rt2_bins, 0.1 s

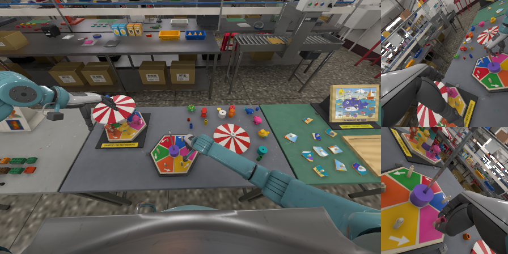R 441 -8 62, 0 1 -100, 92 39 0, 11, tips 15 30 125, 22 56 126, 4 56 125. L 452 331 322, 0 0 -100, -87 50 0, 96, tips 15 12 123, 21 -106 124, 4 -106 125. Base. Camera 104 -2 699, 61 -2 -79, -3 -100 0

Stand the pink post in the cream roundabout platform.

0 128 128 124 128 128 128 255 128 128 128 128 128 128 128 128 128 128 128 128 128 128 128 0 128 128 128 128 128 128 128 128 128 128 128 128
